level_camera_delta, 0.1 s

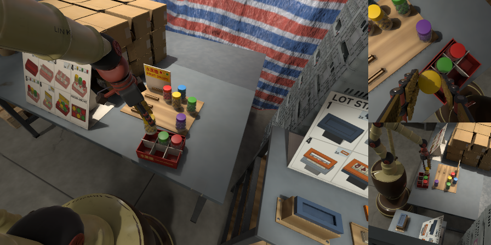R -113 463 422, 26 96 14, 49 -1 -87, 42. Base. Camera 632, 3 76 65, 100 -4 0

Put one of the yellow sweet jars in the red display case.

R499510497499500501491
